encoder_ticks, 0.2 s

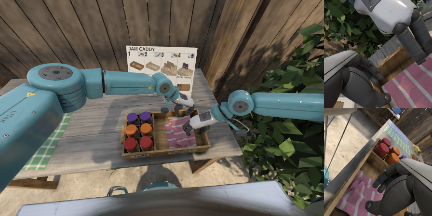R joints 82 63 -104 123 92 -38 -36, 343 -168 912, 0 2 -100, 8 100 2, 30, tips 15 25 124, 21 70 125, 4 69 125. L joints 88 1 -108 73 -79 34 160, 447 -137 916, 0 -2 -100, -8 100 -2, 30, tips 15 -24 124, 21 -69 125, 4 -69 125. Torso joints 348. Base. Camera 128 -6 1395, 60 -5 -80, -8 -100 0
2977,2769,864,3442,3095,1618,1641,30,15,25,124,21,70,125,4,69,125,3052,2054,823,2879,1145,2436,3874,30,15,-24,124,21,-69,125,4,-69,125,348,0,0,2048

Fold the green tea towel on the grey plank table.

3008,2797,883,3481,3057,1604,1756,30,15,25,124,21,70,125,4,69,125,3106,2113,809,2965,1123,2425,3954,30,16,-24,124,21,-70,125,4,-69,125,348,0,0,2048
